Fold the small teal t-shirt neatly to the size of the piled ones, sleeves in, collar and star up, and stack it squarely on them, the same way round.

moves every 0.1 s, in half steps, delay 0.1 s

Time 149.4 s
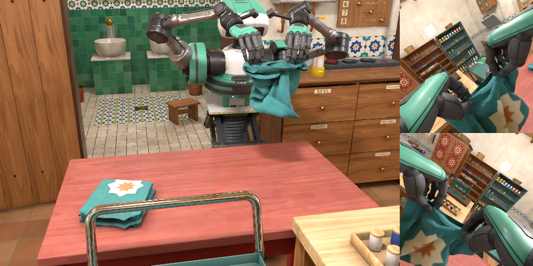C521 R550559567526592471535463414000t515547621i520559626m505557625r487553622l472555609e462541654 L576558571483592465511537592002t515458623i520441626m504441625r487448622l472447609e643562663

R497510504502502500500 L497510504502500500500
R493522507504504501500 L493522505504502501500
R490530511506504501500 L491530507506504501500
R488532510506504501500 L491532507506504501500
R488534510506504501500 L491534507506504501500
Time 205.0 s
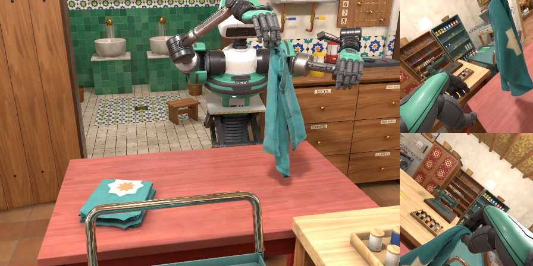C521 R557545544522584451535446424000t517544622i522560626m503557625r488551622l472554609e483558635 L620581572480594472516532594045t515483624i521423625m504423626r487423622l472421610e660590673

R465574529515496506500 L498528498503508494500e502502502
R467566529515498506500 L500528498505508495500t500503500i500497500m500497500r500497500l500497499
R469560528513498506500 L500526500505508495500
R469556530513498508500 L498528500505510495500t500503500i500497500m500497500r500497500l500498500
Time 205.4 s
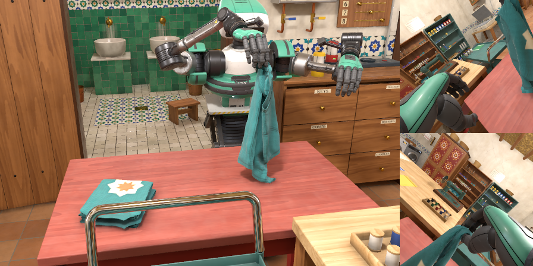C521 R549562551519590460539456419000t517544622i522560626m503557625r488551622l472554609e469567635 L619588571482595476523528593052t515486624i521420625m504420626r487419621l472417609e659592673

R467556529513496508500e458518510 L498528498505510495500l500498500
R467554531513496506500e460512512 L496526497503508494500t500503500i500498500m500498500r500498500l500498500
R467552531513498506500 L496528497503508494500i500498500m500498500r500498500
R466546533513498506500 L496524499503508494500t500502500r500498500l500498500
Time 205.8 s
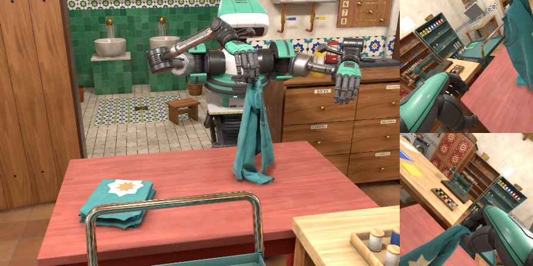C521 R542573557515594469542465416000t517543622i522560626m503557625r488551622l472554609e461570638 L619593571485597479530525592057t515489624i521418625m504417626r487417622l472415609e659592673

R465554533515498506500 L496532499505508495500t500502500i500498500m500498500r500498500l500498500
R465548531513496506500l500499500 L497528495505508495500
R465546531513496506500 L497528495505508495500t500502500i500498500m500498500r500498500l500498500
R465540531511498506500 L496526497503508494500
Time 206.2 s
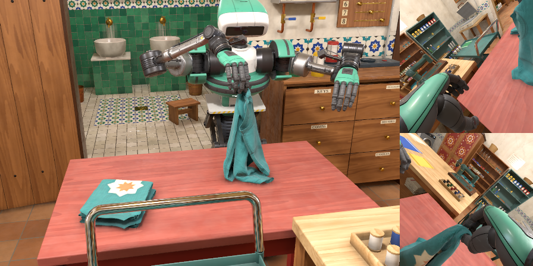C521 R535584564512597478545475414000t517543622i522559626m503557625r488551622l472553609e453575641 L618600570487598484537520591061t515491624i522416625m504415625r487415622l472412609e658594672

R467538531511498506500 L494524499503508496500t500502500i499498500m500498500r500498500l501500500
R467536531511498506500 L494526497505506497500r500499500l501500500
R467536529511496506500 L495526495505506497500r500499500l500499500
R465534529509496505500m501491496 L493524495503506494500t500501500i500499500l500499500
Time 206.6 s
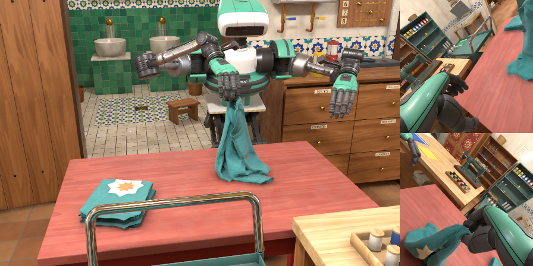C521 R529591570509598484547482414000t517543622i522559626m503557625r488551622l472553609e448577644 L618605570489599487541517590064t515493624i521414626m504414625r487413622l473412609e657595671

R465532529509498505500 L492524497503508494500t500501500m500499500r500499500l500499500
R465530529509498505500 L494524497503508496500
R467528527509498505500 L494522497503506496500t500501500i500499500r500499500
R470528526509498505500 L493522495503504496500
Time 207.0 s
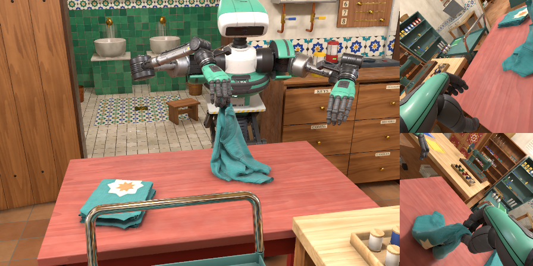C521 R521598577505599491549489414000t517543622i522559626m504557625r488551622l472553609e442580649 L616610569492599489546513588066t515493624i521413626m504413625r487412622l472410609e655596669

R470526526507498505500 L493520495503506496500m500499500
R470524524507496505500 L493520495503506496500
R470520524507498505500 L492520497503506496500
R470520522508498503500 L492518497
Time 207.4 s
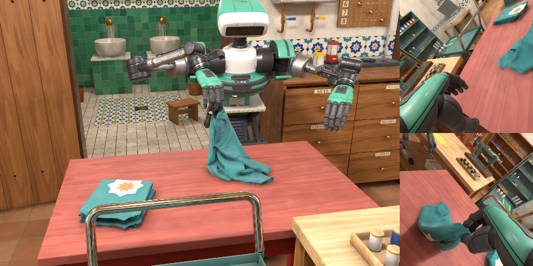C521 R514604583501600497551496414000t517543622i522559626m504557625r488551622l472553609e437582654 L615615568494600492551510586067t515494624i521413626m504412625r487412622l473410609e653598667

R475518520508498503500 L494516497502504498500
R484510514 L496510497
hold
hold
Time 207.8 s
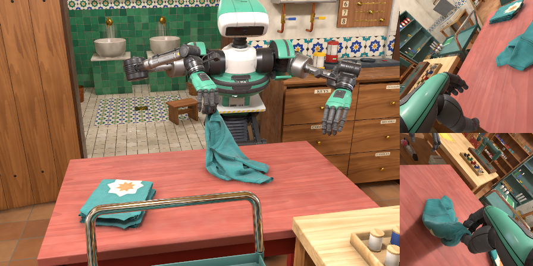C521 R511606586500600500552500414000t517543622i522559626m504556625r488551622l472553609e434583657 L614617568495600493552509585067t515494624i521413626m504412625r487412622l473410609e652598666

hold
hold
R500500500
hold
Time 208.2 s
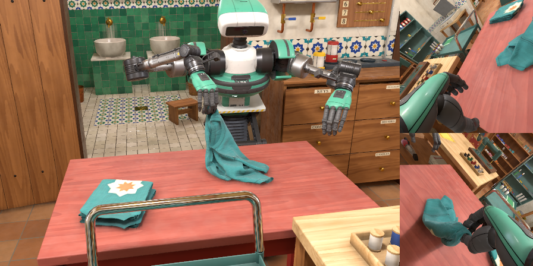C521 R511606585500600500552500414000t517543622i522559626m504556625r488551622l472553609e434583657 L614617567495600493552509585067t515494624i521413626m504412625r487412622l473410609e652598666

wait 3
R489514504 L496500499
R479530507500498500500 L490502496500498498500
R470542510 L486504496
R466546509500498500500 L487504494500496500500
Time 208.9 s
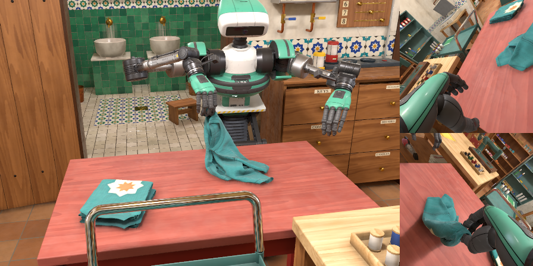C521 R508610586500600500552500415000t517543622i522559626m504556625r488551622l472553609e431584660 L613618567496600493552508585067t515494624i521413626m504412625r487412622l473410609e651598666

R462550508 L489504494
R460554508500498500500 L487506494500498500500m500501500
R459556506 L485506494502496498500
R455558505500498500500 L483506493i500501500
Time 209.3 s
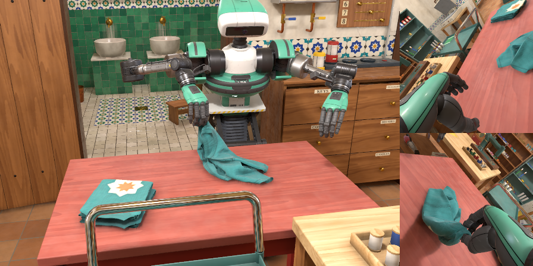C521 R500621588500600500554500416000t517543622i522559626m504556625r488551622l472553609e427587668 L610619566496600493550508586067t515494624i521413626m504412625r487412622l473410609e650599664

R453560503500498500500 L485506494500496500500
R453560503 L485506494500496500500t500499500i500499500r500501500l500501500
R455556501 L483506493i501500500
R456554499 L481506491502496500500
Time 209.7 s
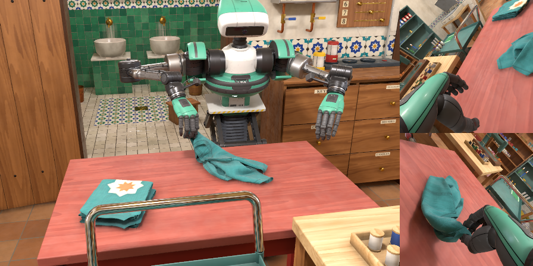C521 R491633589500600500554500416000t517543622i522559626m504556625r488551622l472553609e423588675 L607620564497600494548507588066t515494624i521413626m504413625r487412622l473411609e648599663

R458550498 L481508491502496500500i500501500m500501500
R460546498 L481508491500496498500t500499500i499500500m501500500
R466540497 L481508491500496498500i500501500m500501500
R470534497 L481508491502496500500i500499500r500501500
